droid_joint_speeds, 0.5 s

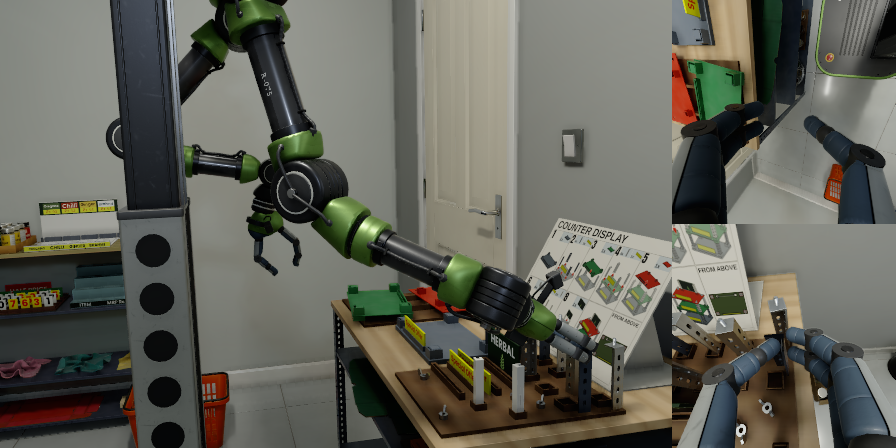R joints 40 9 61 68 -78 6, 580 -406 123, 84 2 -54, 2 -100 -1, 6, tips 0 -12 145, 12 11 146, -12 10 147. L joints -2 -52 132 0 -99 -2, 156 215 170, 37 -4 -93, -93 6 -37, 42, tips 0 30 146, 12 -29 147, -12 -29 147. Torso joints 818. Base. Camera 15 -1232 474, 19 97 -14, 98 -19 -3

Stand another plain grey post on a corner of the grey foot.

[-0.01, 0.04, -0.12, 0.02, 0.03, -0.07, 1.00, 0.000, 0.013, -0.005, 0.000, -0.009, -0.003, 0.000, -0.011, -0.005, 0.00, 0.00, 0.00, 0.00, 0.00, 0.00, 0.67, 0.000, 0.000, 0.000, 0.000, 0.000, 0.000, 0.000, 0.000, 0.000, 0.000, 0.000, 0.000, 0.000]
